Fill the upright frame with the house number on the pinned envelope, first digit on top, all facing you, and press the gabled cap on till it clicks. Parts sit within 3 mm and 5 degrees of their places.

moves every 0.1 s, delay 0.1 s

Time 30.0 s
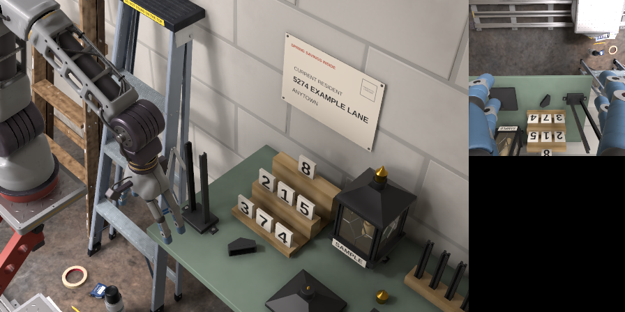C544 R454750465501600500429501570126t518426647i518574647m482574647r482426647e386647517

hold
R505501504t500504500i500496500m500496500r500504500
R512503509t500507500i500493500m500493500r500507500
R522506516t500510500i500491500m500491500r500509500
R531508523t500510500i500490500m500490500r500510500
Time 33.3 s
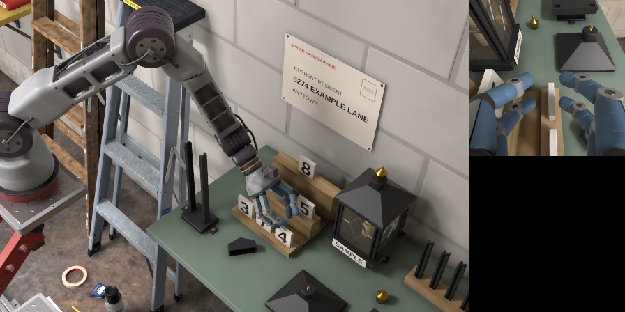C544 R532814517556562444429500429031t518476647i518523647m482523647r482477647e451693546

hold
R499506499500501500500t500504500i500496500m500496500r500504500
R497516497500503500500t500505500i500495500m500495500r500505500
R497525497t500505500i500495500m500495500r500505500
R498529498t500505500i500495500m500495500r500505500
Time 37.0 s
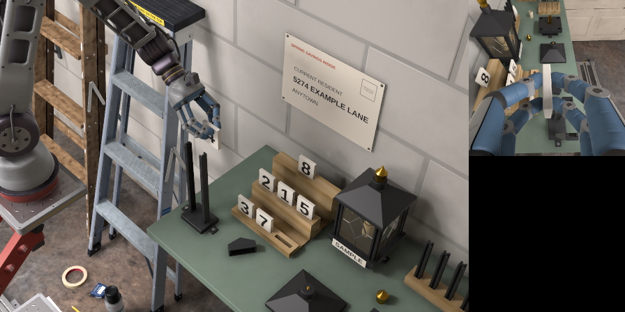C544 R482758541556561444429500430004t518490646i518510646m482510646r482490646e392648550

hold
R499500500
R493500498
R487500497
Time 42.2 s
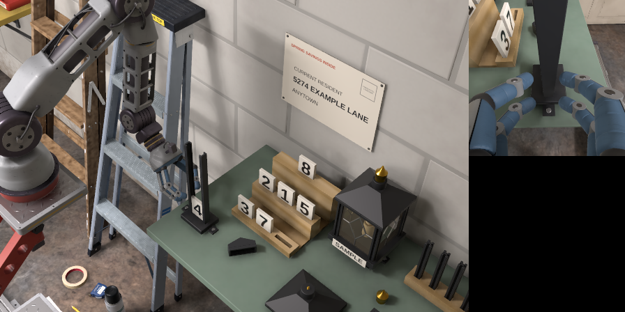C544 R464821550555562444429500429032t519476647i518524647m482524647r482476647e434689585

R523484530
R536485523
R544488508
R546492493
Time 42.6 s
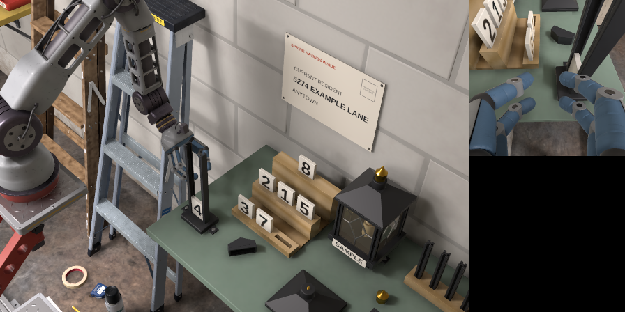C544 R475815561555562444429499430032t519476647i518524647m482524647r482476647e427683587

R545496479
R541499472
R539500468
R539501467
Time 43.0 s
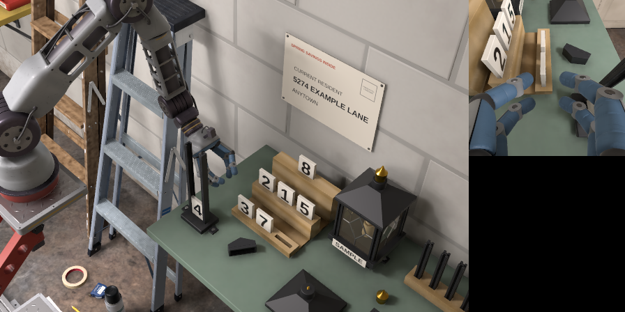C544 R493813552555562444429499430032t519476647i518524647m482524647r482476647e435683576

R539502466
R537502467
R534503468
R531504471
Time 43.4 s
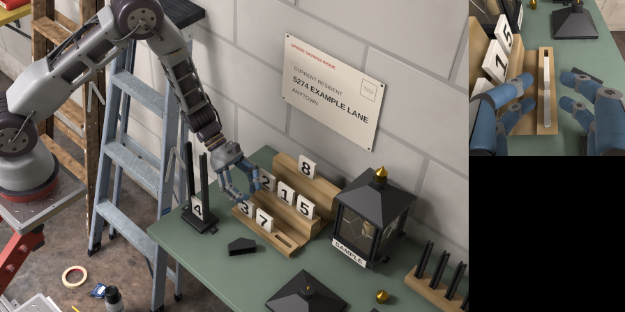C544 R510814538555562444429499430032t519476647i518524647m482524647r482476647e443686564

R523504478
R515502486
R507501493
hold
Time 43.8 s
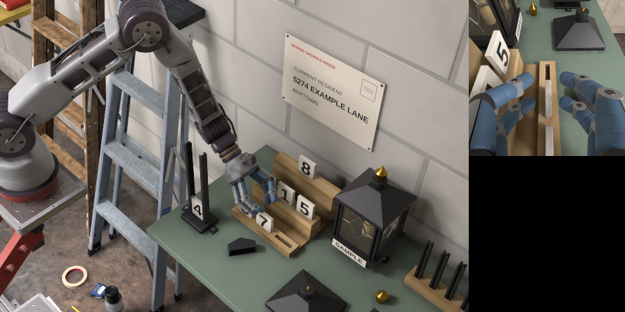C544 R518815530555562444429499430032t519476647i518524647m482524647r482476647e447690556

hold
hold
R499509500t500502500i500498500m500498500r500502500
R499518501t500505500i500495500m500495500r500505500
R500525501t500505500i500495500m500495500r500505500
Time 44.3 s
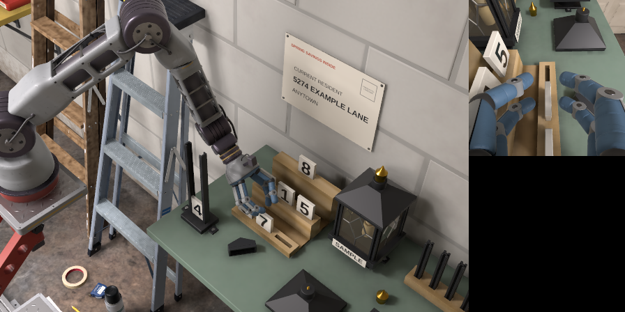C544 R519816529555562444429500430031t519476647i518523647m482523647r482476647e448691555

R500525500500500499500t500505500i500495500m500495500r500505500
R500519500t500505500i500495500m500494500r500505500
R499511500t500505500i500495500m500495500r500505500
R499505500t500505500i500495500m500494500r500505500
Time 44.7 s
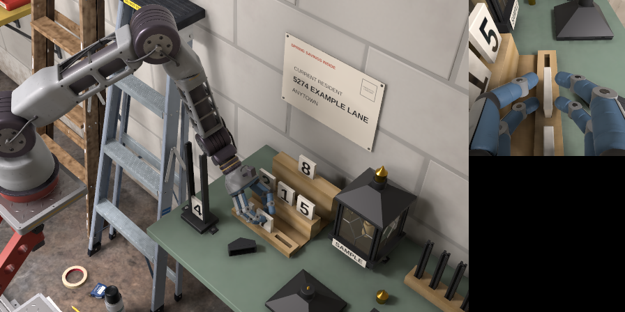C544 R519826529555562444429500430018t519483647i518517647m482517647r482482647e453699557

R500502500t500505500i500494500m500494500r500505500
Rt500505500i500494500m500494500r500505500
Rt500503500i500494500m500497500r500505500
Rt500502499i500497499m500497499r500502499
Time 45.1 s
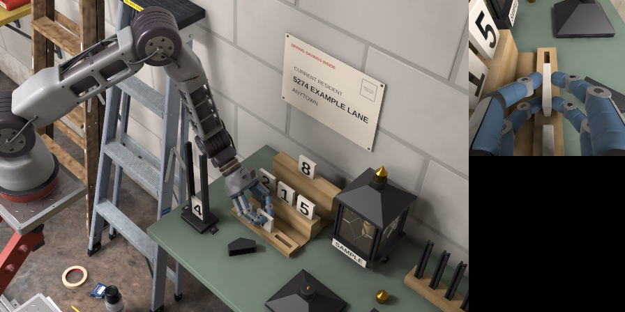C544 R518827529555562444429500430008t519488647i518512647m482512647r482487647e453700557

Rt500508496i500488494m500487494r500511495
R500499500t500514493i500480489m500479489r500519490
R500496500t500518491i500475486m500474486r500524487
R500488500i500476487
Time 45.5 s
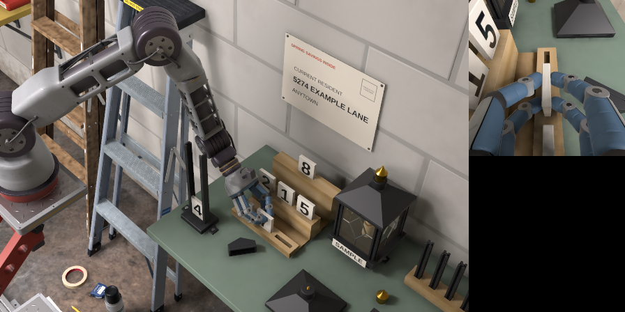C544 R518827529555562444429500430005t519489646i518510647m482510647r482489646e453700557

R500479500
R500467501
R499456501m500476487
R495450503
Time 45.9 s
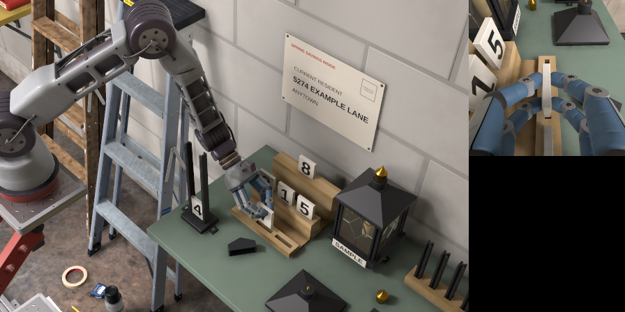C544 R518819529556562444429500430004t519490646i518510646m482510646r482490646e449693556

R491449505
R486451509
R482452511
R478454514
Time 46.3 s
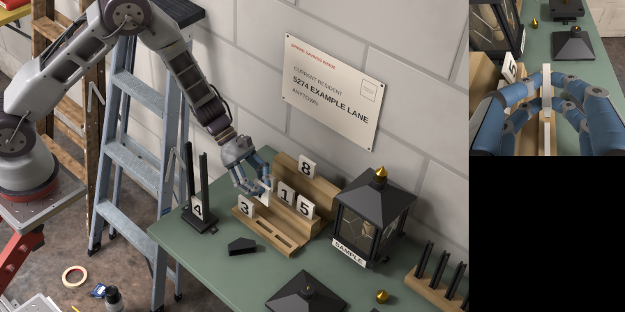C544 R516800531556562444429500429004t519490646i518510646m482510646r482490646e436676555

R476456515
R475457515
R475457514
R471459513
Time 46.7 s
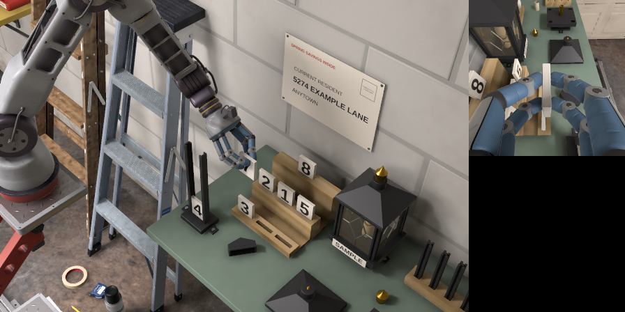C544 R505778538556562444429500429004t519490646i518510646m482510646r482490646e419662555

R467463511
R463469506
R463476502
R470485499
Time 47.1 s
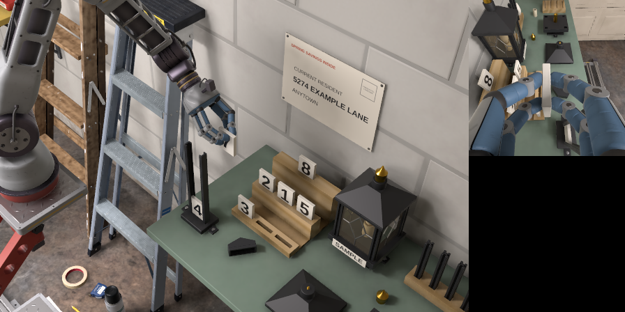C544 R491762542556562444429500429004t519490646i518510646m482510646r482490646e401651553

R480492498
R491497499
R497499500
hold
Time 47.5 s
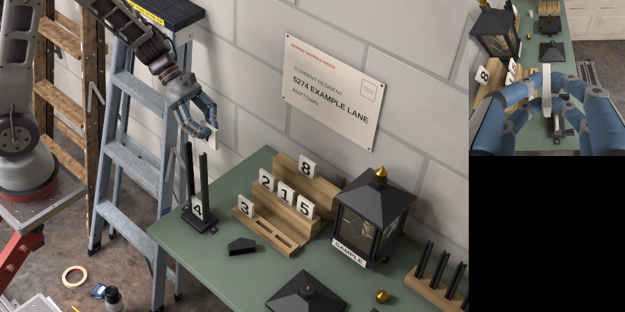C544 R481758542556562444429500429004t519490646i518510646m482510646r482490646e391647550

hold
R493500499
R486500497
R482500496
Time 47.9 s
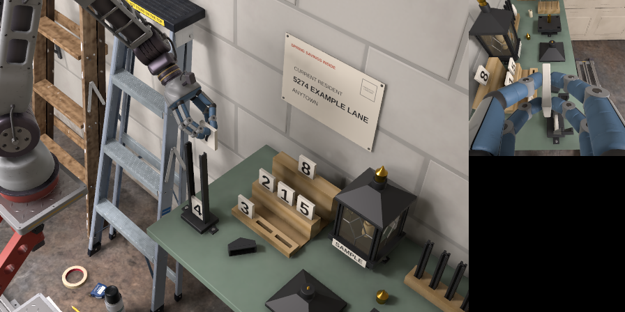C544 R480758542556562444429500430004t519490646i518510646m482510646r482490646e391647550

R483502496500499500500
R486502497
R492502498
R497503499
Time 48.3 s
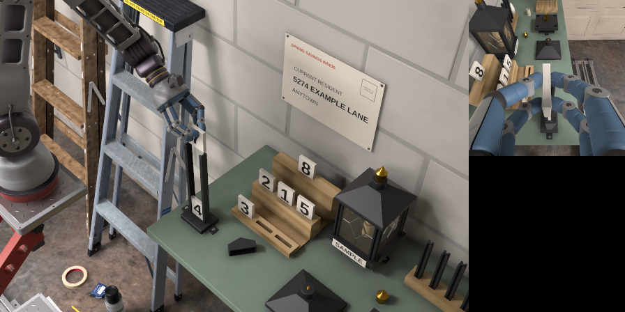C544 R473759540556562445430500429004t519490646i518510646m482510646r482490646e386646548

R499504500
R500506500
R500507500
R500505500
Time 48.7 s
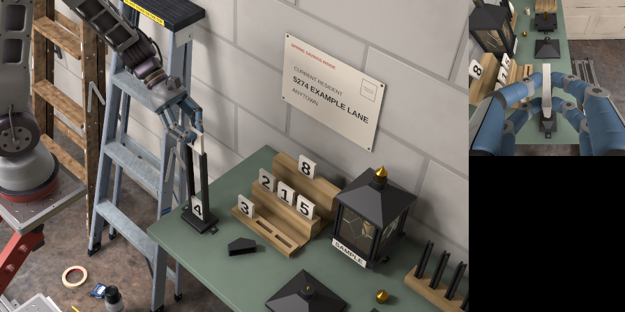C544 R472760540556562445430500429004t519490646i518510646m482510646r482490646e387646549

hold
hold
hold
R500504500
R500512500
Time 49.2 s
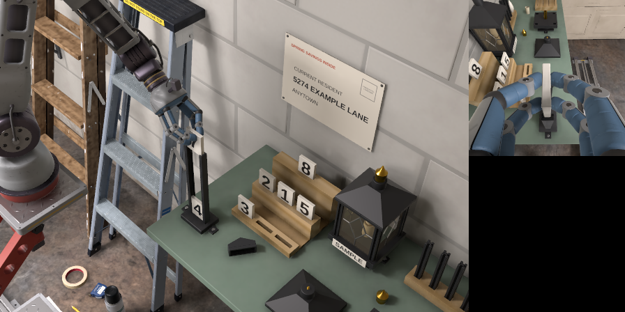C544 R472762540556562445430500429004t519490646i518510646m482510646r482490646e388646549

R500524500
R500534500
R500540500
R500543500
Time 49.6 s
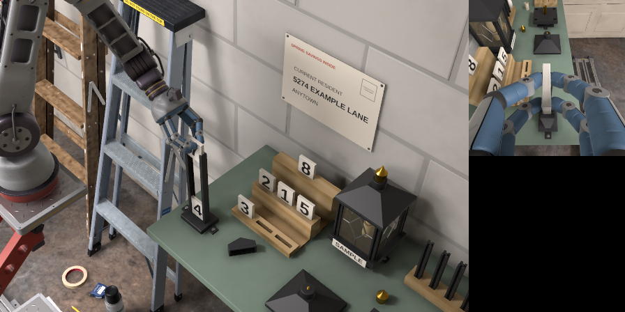C544 R472771540556562445430500429004t519490646i518510646m482510646r482490646e397650554

R500544500
R500544500
R500544501
R500544501
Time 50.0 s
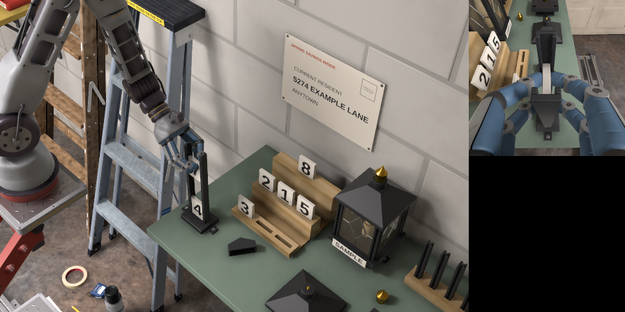C544 R472789540556561444430500429004t519490646i518510646m482510646r482490646e414660563

R500538500
R500530500
R499522500
R499516500
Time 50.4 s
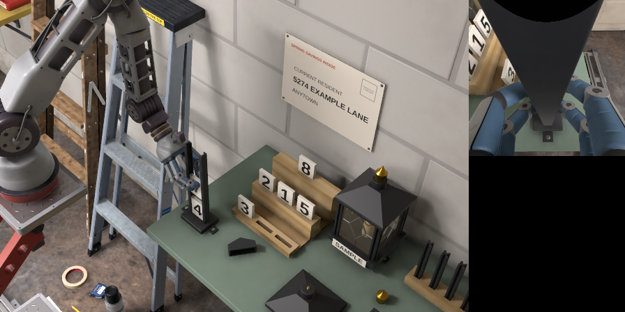C544 R472806540556562444430500429004t519490646i518510646m482510646r482490646e428673570

R500509500
R500504500
hold
R500501500
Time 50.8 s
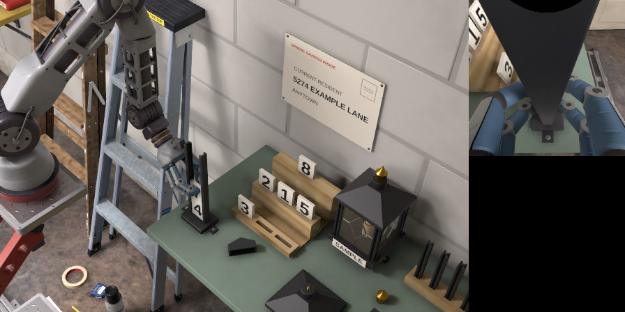C544 R472810540556561444430500429004t519490646i518510646m482510646r482490646e432678572

hold
Rt500512495i500482492m500482492r500517493
Rt500503499i500495498m500495498r500505498
R499500501t500499500i500501500m500501500r500499500
hold
Rt500499500
Ri500500499m500500499r500500499
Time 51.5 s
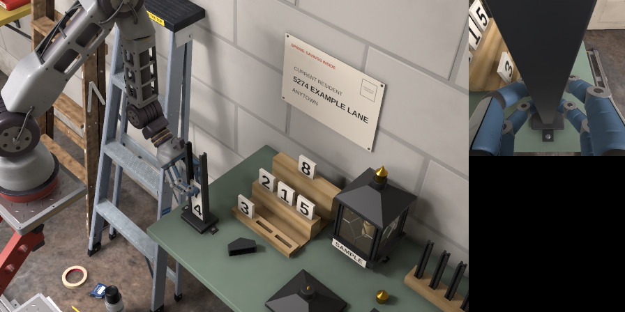C544 R472810540556561445430500429008t519488647i518512647m482512647r482488647e431677572

Rt500497500i500503500m500503500r500497500
Rt500493500i500508500m500508500r500492500
Rt500490500i500510500m500511500r500489500
R501500500500501501500t500492500i500509500m500509500
R499500502
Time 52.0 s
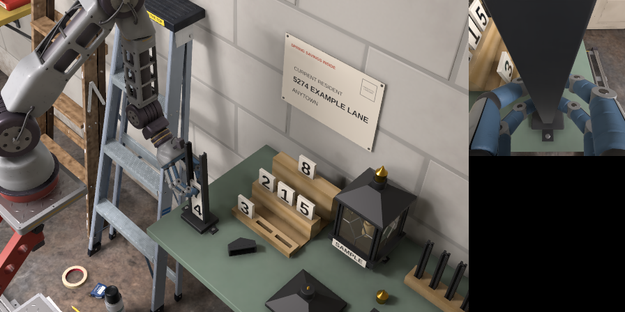C544 R472810540556562445430500429018t519483647i518517647m482517647r482483646e431677572

R493499508
R485497515
R479495524
R479494532
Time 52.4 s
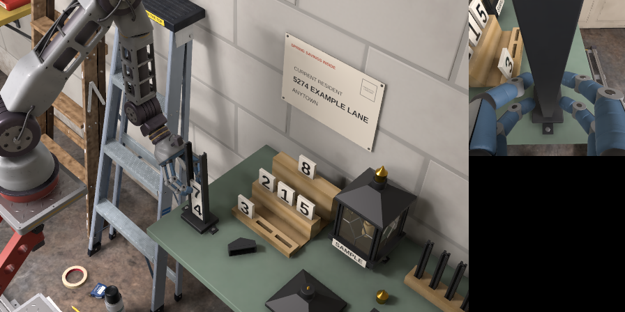C544 R469810543555562444429499429031t519477647i518524647m482524647r482476646e429677575

R494495536
R513495535
R532495531
R542494526
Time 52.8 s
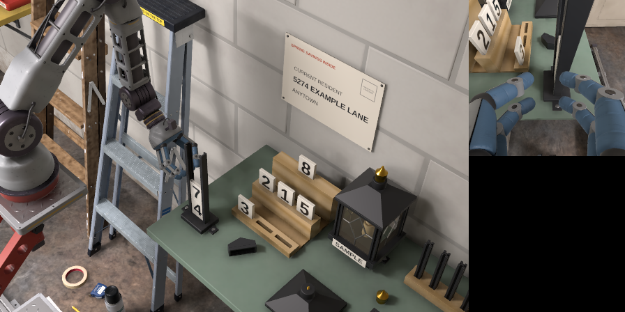C544 R467807558555562444429499430031t519477647i518524647m482524647r482476646e421675584

R549495518
R551494512
R553495506
R553495502500500499500
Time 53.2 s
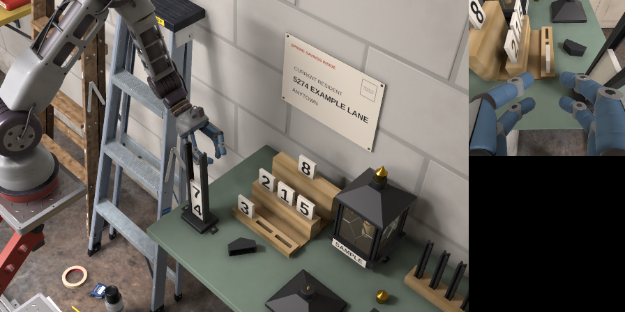C544 R486805566555562444429499430031t519477647i518524647m482524647r482476646e425678582

R552496496
R550497490
R545500482
R538502478
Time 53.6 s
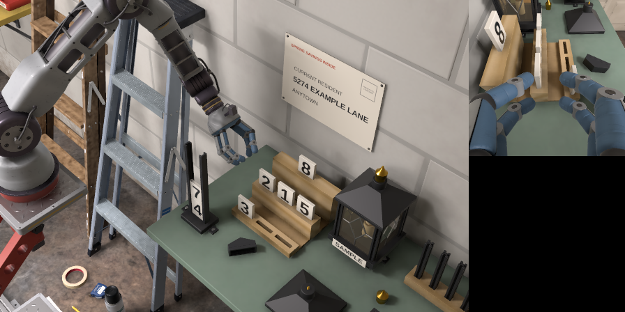C544 R508803565555562444429499430031t519477647i518524647m482524647r482476646e434682577

R527503481
R516503487
R507501493
hold
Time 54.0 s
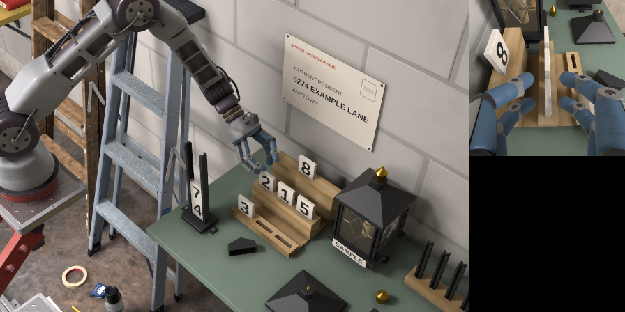C544 R520804558555562444429499430031t519477647i518524647m482524647r482476646e440686571

hold
R499502501t500501500i500499500
R499509501t500504500i500496500m500496500r500503501
R499518501t500505500i500495500m500495500r500504501
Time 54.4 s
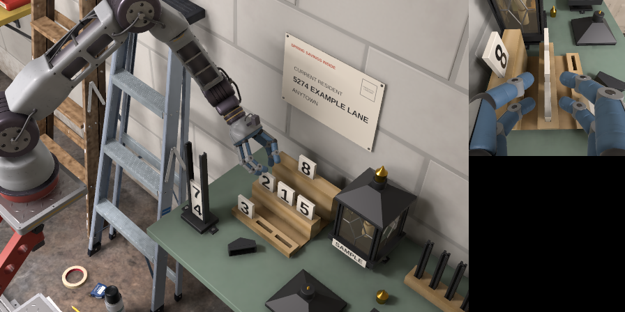C544 R521804557555562444429500430031t519477647i518524647m482524647r482476646e440686571

R499525501t500505500i500495500m500495500r500505500
R499526501t500505500i500495500m500495500r500506500
R500520500t500505500i500495500m500495500r500506500
R500512500t500505500i500495500m500495500r500505500
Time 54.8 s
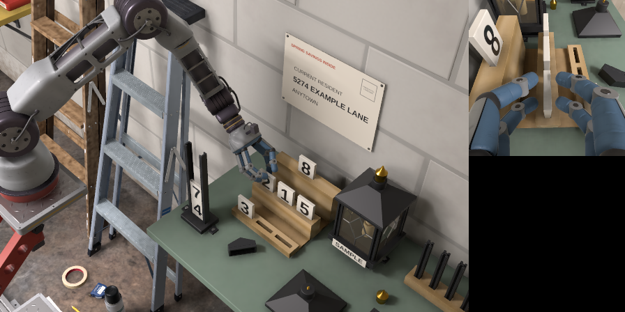C544 R521812557555562444429500430021t519482647i518519647m482519647r482480647e444693573

Rt500505500i500495500m500495500r500506500
Rt500505500i500495500m500495500r500506500
Rt500505500i500495500m500495500r500506500
Rt500501500i500499500m500499500r500506500
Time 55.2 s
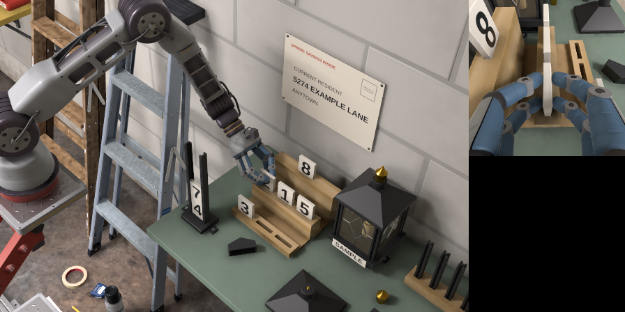C544 R521817557555562444429500430008t519489647i518513647m482513647r482488647e445695573

Rt500505498i500493497m500493497r500506497
Rt500511494i500483492m500484492r500515492
R500499499t500517491i500475487m500475487r500522487
R500496500t500517491i500474487m500475487r500524487
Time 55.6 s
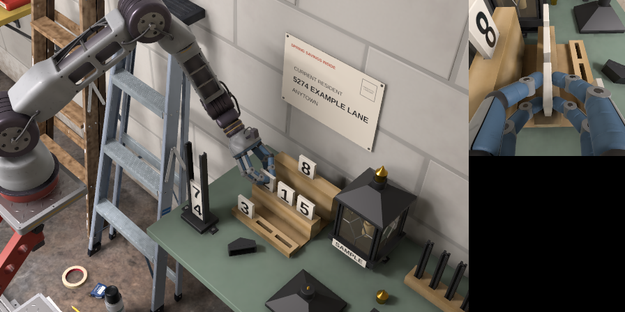C544 R521817557555562444429500430005t519491647i518512647m482511647r482490647e445695573

R500488500r500523488
R500478500i500475487
R499464499
R497454499500501500500
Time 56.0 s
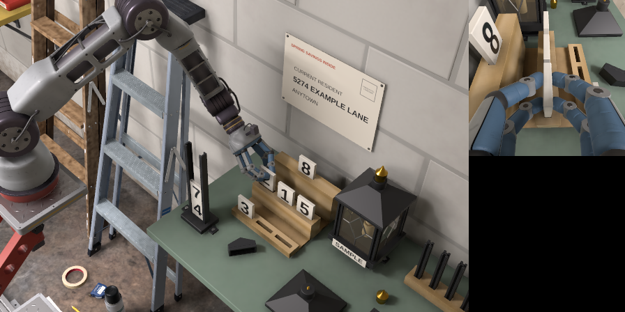C544 R521812557555562444429500430004t519491646i518511646m482511646r482491646e443692572

R491449497
R485449495
R477452492
R471456489
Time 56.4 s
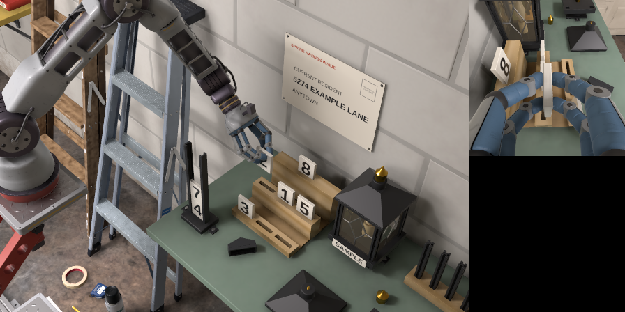C544 R517791556555562444428500430004t519491646i518511646m482511646r482491646e432676568

R466459488
R464461487
R462463486
R461465485
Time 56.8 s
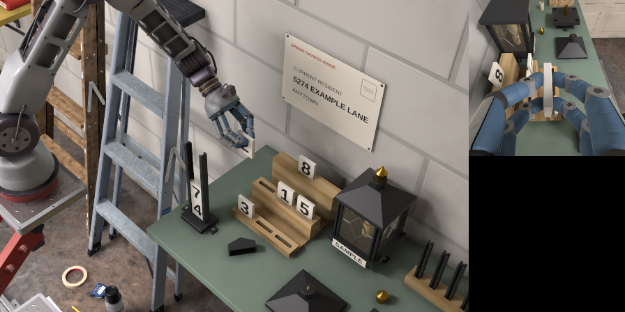C544 R503773551555562444429500430004t519491646i518511646m482511646r482491646e416661561

R461470485500500501500
R463476485
R470484488
R480491491500500500500
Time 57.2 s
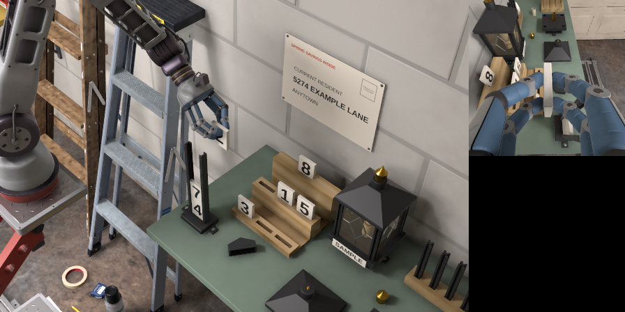C544 R489761545555562444429500430004t519491646i518511646m482511646r482491646e397650553

R491497496
R497499498
hold
hold
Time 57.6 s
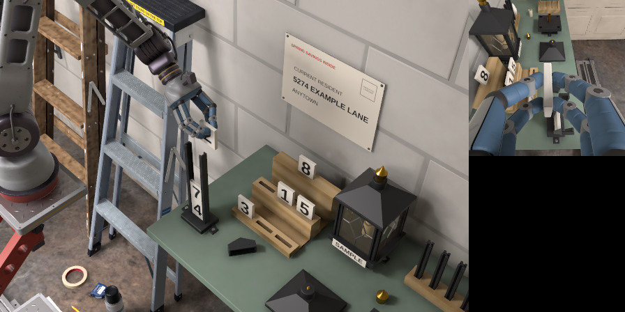C544 R481758542555562444429500429004t519491646i518511646m482511646r482491646e391647550

R493500499499500500500
R486500497
R482501497499500500500
R483503496499500501500
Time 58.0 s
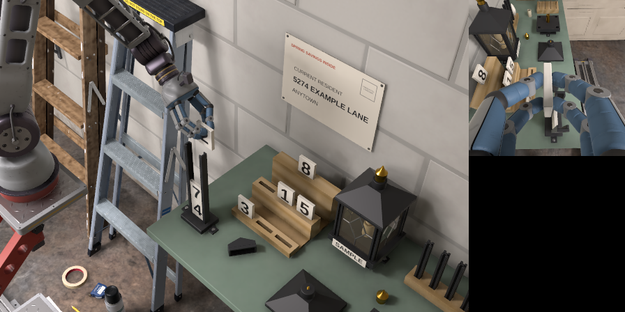C544 R478758541555562444429499430004t519491646i518511646m482511646r482491646e390647550

R487503497
R493502498
R497503500
R499504500
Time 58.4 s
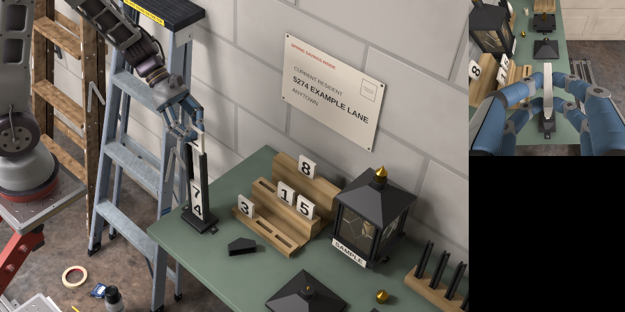C544 R473759540555561443429498429004t519491646i518511646m482511646r482491646e387646549

R500506500
R500507500
hold
hold
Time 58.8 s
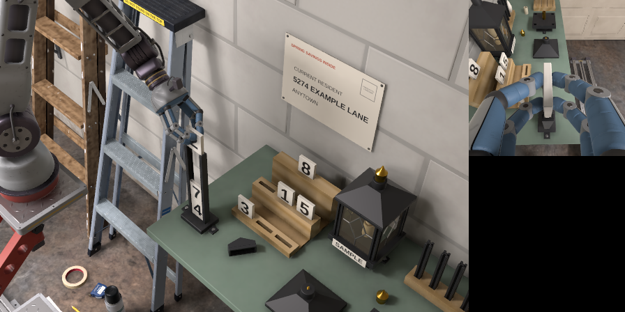C544 R473761540555562443429498430004t519491646i518511646m482511646r482491646e389647550

R500500500
hold
R500502500
R500509500
R500519500
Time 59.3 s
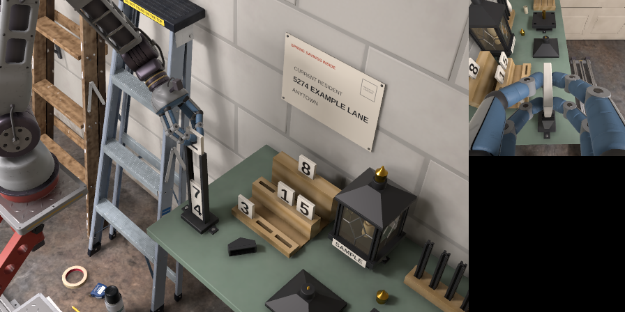C544 R473762540555562443429498430004t519491646i518511646m482511646r482491646e390647550

R500531500
R500540500
R500544500500499500500
R500544500
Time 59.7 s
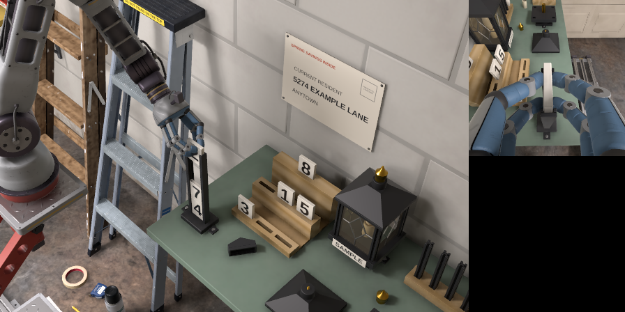C544 R473774540555561443429498430004t519491646i518511646m482511646r482491646e400652556

R500538500
R499530500
R499520500
R500514500
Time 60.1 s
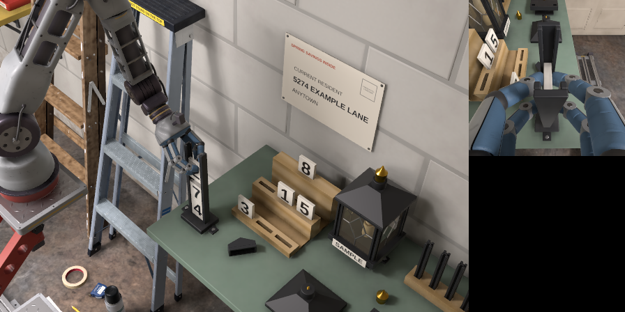C544 R473789540555561443429498429004t519491646i518511646m482511646r482491646e415661563

R500507500
hold
hold
hold
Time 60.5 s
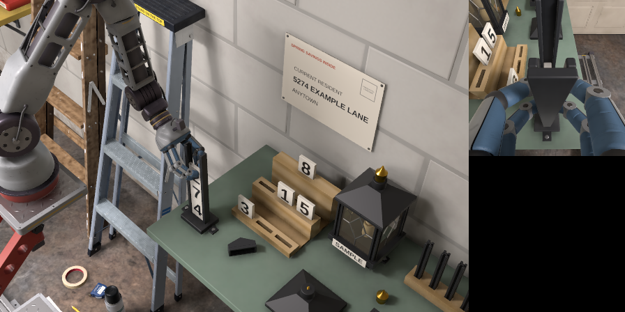C544 R473794540555561443430498429004t519491646i518511646m482511646r482491646e419664565

R500500500t500508497i500487495m500487495r500512495
R499500501t500499500i500499500m500499500r500501500
Ri500501500m500501500r500499500
R500500500
Rt500500499i500500499m500500499r500500499
Rt500499500i500500499m500501500r500499500
Rt500495500i500504500m500505500r500495500
R499500500501501499500t500491500i500509500m500509500r500491500
